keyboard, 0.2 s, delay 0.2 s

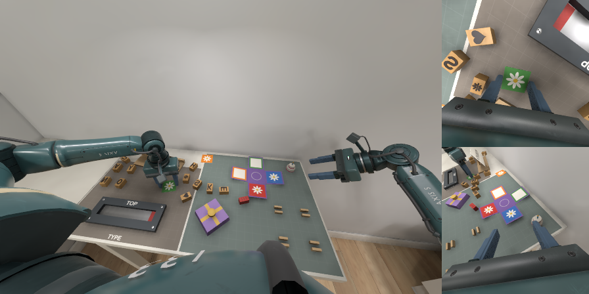R 337 410 357, -70 62 36, 45 0 89, 70. L -209 493 352, 0 100 0, -99 0 -16, 52. Base. Camera 1333, 0 65 76, 100 0 0

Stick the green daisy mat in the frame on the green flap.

L> r1 x6
